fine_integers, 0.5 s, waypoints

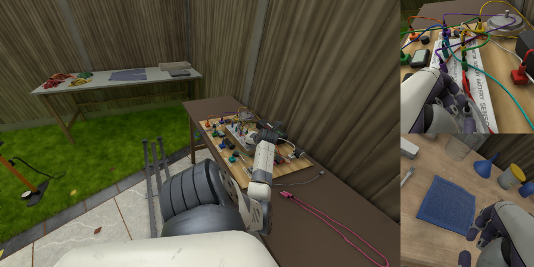R 392 -471 1064, 0 0 -100, 100 0 0, 6, tips 18 32 106, 18 62 108, 7 44 74, -10 40 66, -22 39 59. L 443 740 862, 45 26 -86, 46 -89 -3, 7, tips 18 -31 106, 18 -63 108, 6 -43 74, -10 -40 66, -21 -39 60. Base. Head 85 36. Camera 58 87 1431, 7 80 -59, 100 -9 0
39208,-47077,106381,-22219,-22193,81,647,1809,3151,10620,1824,6242,10785,659,4354,7387,-980,4028,6599,-2151,3949,5941,44325,74014,86164,-28068,-6746,-7686,703,1804,-3104,10602,1770,-6272,10807,583,-4342,7399,-954,-4019,6602,-2105,-3872,5986,0,0,0,14819,6300

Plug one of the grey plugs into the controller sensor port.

39187,-47080,106362,-22219,-22192,80,672,1796,3134,10630,1822,6199,10742,659,4393,7362,-981,4024,6562,-2151,3946,5920,44448,74114,86485,-28067,-6745,-7687,185,1804,-3604,10702,1870,-5772,10807,569,-4362,7432,-956,-4025,6604,-2083,-3865,5989,-3,21,-3,14815,6301
